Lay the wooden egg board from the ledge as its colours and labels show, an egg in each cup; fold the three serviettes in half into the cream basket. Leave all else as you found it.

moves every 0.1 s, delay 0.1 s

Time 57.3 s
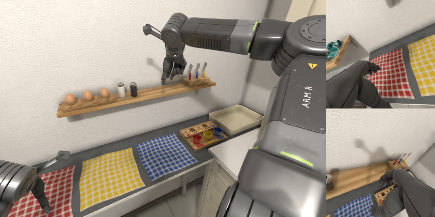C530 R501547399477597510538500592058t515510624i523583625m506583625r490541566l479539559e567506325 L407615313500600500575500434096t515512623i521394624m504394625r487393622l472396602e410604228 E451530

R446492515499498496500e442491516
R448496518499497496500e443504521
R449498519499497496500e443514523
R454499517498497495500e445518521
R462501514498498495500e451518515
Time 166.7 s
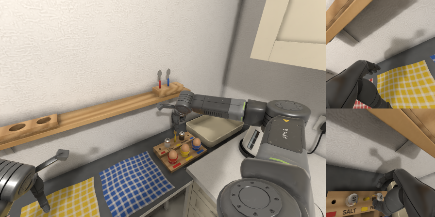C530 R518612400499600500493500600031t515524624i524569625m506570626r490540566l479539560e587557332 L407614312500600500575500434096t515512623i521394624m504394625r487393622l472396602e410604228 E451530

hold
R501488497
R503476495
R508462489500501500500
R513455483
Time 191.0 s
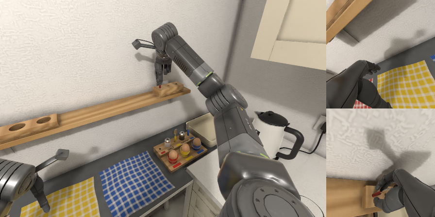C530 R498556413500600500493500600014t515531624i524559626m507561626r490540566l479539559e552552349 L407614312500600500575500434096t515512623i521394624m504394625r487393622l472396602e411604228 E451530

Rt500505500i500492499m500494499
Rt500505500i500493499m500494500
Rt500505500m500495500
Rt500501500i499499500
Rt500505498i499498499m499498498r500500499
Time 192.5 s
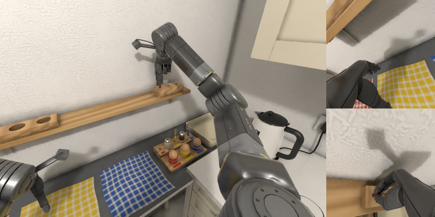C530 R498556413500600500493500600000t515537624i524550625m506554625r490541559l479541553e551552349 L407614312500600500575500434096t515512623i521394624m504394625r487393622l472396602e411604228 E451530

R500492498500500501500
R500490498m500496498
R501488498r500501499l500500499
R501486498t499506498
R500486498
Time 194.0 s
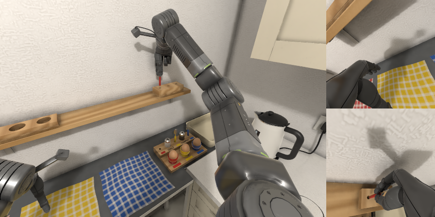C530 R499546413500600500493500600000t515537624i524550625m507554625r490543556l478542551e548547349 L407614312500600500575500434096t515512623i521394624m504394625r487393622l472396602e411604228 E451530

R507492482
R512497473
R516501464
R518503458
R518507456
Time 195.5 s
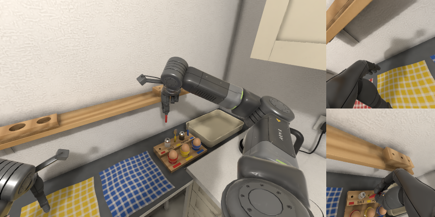C530 R505583381500600500494500600000t515538624i524550625m507555625r490543556l478542551e580558337 L407614313500600500575500434096t515512623i521394624m504394625r487393622l472396602e411604228 E451530

R487543504
R485541510
R484540514e488506508
R489538510
R495535504
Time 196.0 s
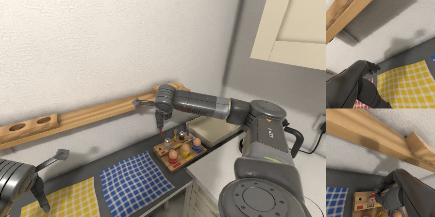C530 R498605386500600500494500600000t515538624i524550625m507555625r490543556l478542551e576561339 L407614312500600500575500434096t515512623i521394624m504394625r487393622l472396602e411604228 E451530

R500533500
R500528499
R500523498
R500519498
R500514499
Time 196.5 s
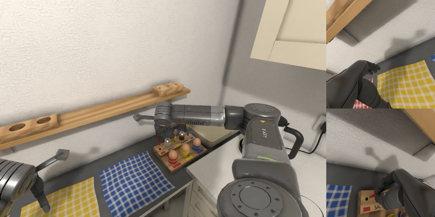C530 R498619386500600500494500600000t515538624i524550625m507555625r490543556l478542551e576563340 L407614313500600500575500434096t515512623i521394624m504394625r487393622l472396602e411604228 E451530

R500509499
R500504499
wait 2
R500498498
hold
R500499498
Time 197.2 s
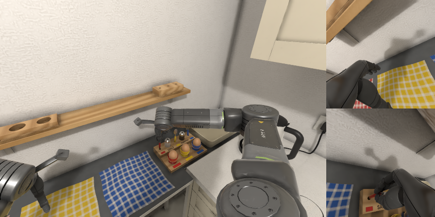C530 R498622386500600500494500600000t515538624i524550625m507555625r490543556l478542551e576564340 L407614313500600500575500434096t515512623i521394624m504394625r487393622l472396602e411604228 E451530

R500499497500499499500
R500500497
R500501497
R500502498
R500502498
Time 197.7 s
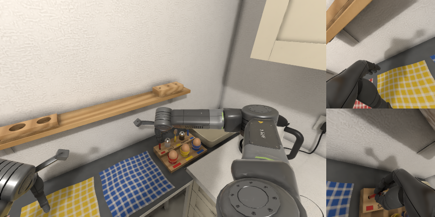C530 R498623386500600500493500600000t515538624i524550625m507555625r490543556l478542551e576564340 L407614313500600500575500434096t515512623i521394624m504394625r487393622l472396602e411604228 E451530

R500502498
R501502498
R501502498
R500502499t501507498m499494497l500500499
R500502499
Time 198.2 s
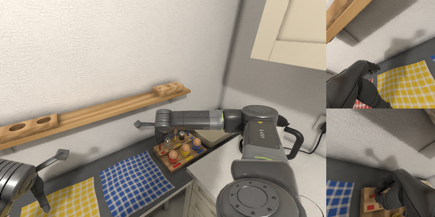C530 R498625386500600500493500600000t515538624i524550625m507555625r490543556l478542551e576565340 L407614313500600500575500434096t515512623i521394624m504394625r487393622l472396602e411604228 E451530

R500502499
R500502498
R500502498
R500502498
R500502499
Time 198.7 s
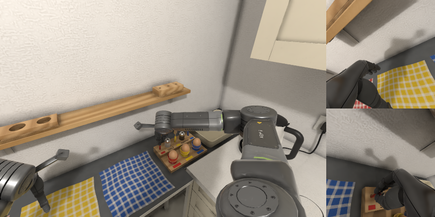C530 R498627386500600500493500600000t516538624i524550625m506554625r490543556l478542551e575565340 L407614313500600500575500434096t515512623i521394624m504394625r487393622l472396602e411604228 E451530

R500502499
R500502499
R500502498
R500502498
R500502498
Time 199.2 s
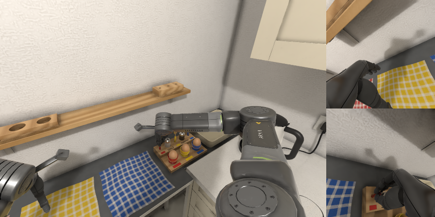C530 R498629386500600500493500600000t516538624i524550625m506554625r490543556l478542551e575565340 L407614313500600500575500434096t515512623i521394624m504394625r487393622l472396602e411604228 E451530

R501502499
R501502499
R500501499
R500501498
R500502498
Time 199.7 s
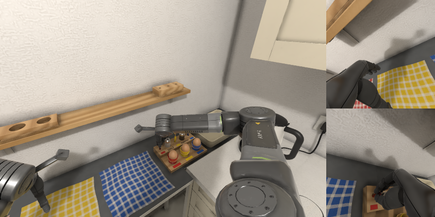C530 R498630386500600500493500600000t516538624i524550625m506554625r490543556l478542551e575566340 L407614313500600500575500434096t515512623i521394624m504394625r487393622l472396602e411604228 E451530

hold
R500498499
hold
hold
Rt499508498m500495498
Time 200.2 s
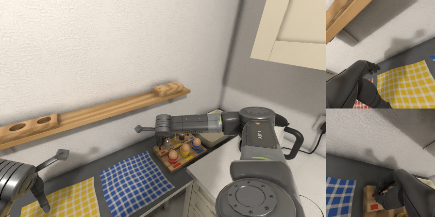C530 R498631386500600500493500600000t516538624i524550625m506554625r490543556l478542551e575566340 L407614313500600500575500434096t515512623i521394624m504394625r487393622l472396602e411604228 E451530

hold
hold
Rt499506498i499498500m500495498
Rt500502499i500499500m500498499
Rt500499500i500500499m500500499
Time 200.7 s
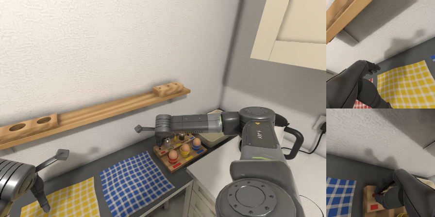C530 R498630386500600500493500600000t515537624i524550626m507555625r490543556l478542551e575566340 L407614313500600500575500434096t515512623i521394624m504394625r487393622l472396602e411604228 E451530

Rt500499500i500501500m500501500
Rt500499500i500503500m500502500
Rt500498500i500503500m500502500
Rt500495500i501508500m500505500r500500501l500500501
Rt500490500i501516500m500512500r500499502l501499503
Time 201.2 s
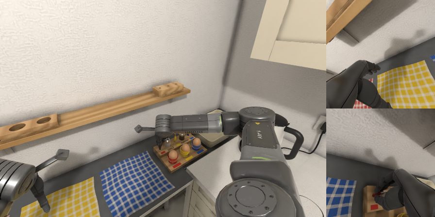C530 R498631386500600500493500600008t515534625i525555625m507558625r490543556l478542551e575566340 L407614313500600500575500434096t515512623i521394624m504394625r487393622l472396602e411604228 E451530

Rt500490500i500516500m500512500r500498506l501497504
Ri499510500m500507500r500499504l500499504
Ri499503500l500499503
Rr500500502
Rl501500502
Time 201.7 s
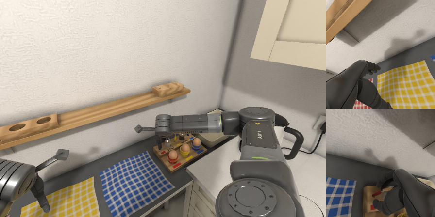C530 R498631386500600500493500600030t515524625i524570625m507569625r490541562l478539556e575566340 L407614313500600500575500434096t515512623i521394624m504394625r487393622l472396602e411604228 E451530

Rr500500502
Rr500500502l501500502
Rr500500502l500500502
hold
Rr500499501l500500501
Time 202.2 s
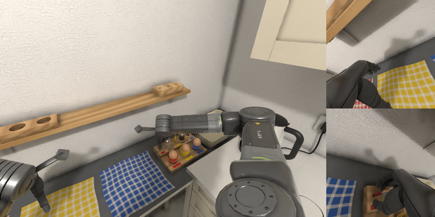C530 R498631386500600500493500600030t515524625i524569625m507569625r490541565l479539559e575566340 L407614313500600500575500434096t515512623i521394624m504394625r487393622l472396602e411604228 E451530

Rr500499501
hold
R500495499
R500492499
R500487498
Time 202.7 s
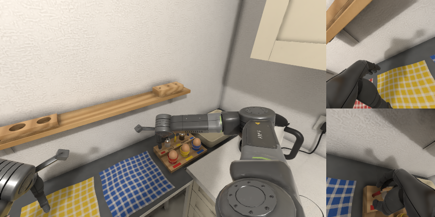C530 R498629386500600500493500600030t515524625i524569625m507569625r490540566l479539559e575566340 L407614313500600500575500434096t515512623i521394624m504394625r487393622l472396602e411604228 E451530

R500483498
R501479498
R500475499
R500473499
R500474498
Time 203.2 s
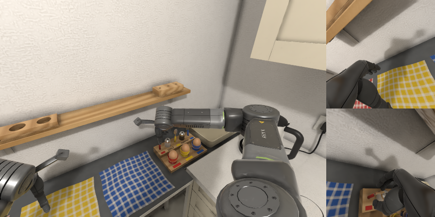C530 R498619386500600500493500600030t515524625i524569625m507569625r490540566l479539559e576564340 L407614313500600500575500434096t515512623i521394624m504394625r487393622l472396602e411604228 E451530

R500474496499499501500
R501475493499497500500
R501477487500495500500
R501482482500493500500
R500485482500493500500
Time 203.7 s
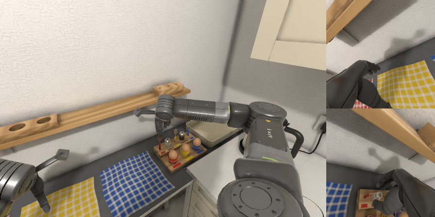C530 R498609383500600500488500599030t515524625i524569625m507569625r490540566l479539559e578561339 L407614312500600500575500434096t515512623i521394624m504394625r487393622l472396602e411604228 E451530

R500487485500494500500
R499490488500495500500
R500493491
R500496494500498500500
R500497497
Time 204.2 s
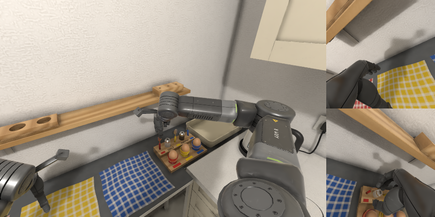C530 R498604377500600500480500598030t515524625i524569625m507569625r490540566l479539559e581559337 L407614313500600500575500434096t515512623i521394624m504394625r487393622l472396602e411604228 E451530

hold
hold
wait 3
R500499499t500496501i500505502m500502501r500500501
Rt500485502i499516503m499511502r500498512l501498505
Rt500473501i498528501m499524502r498512541l501500525
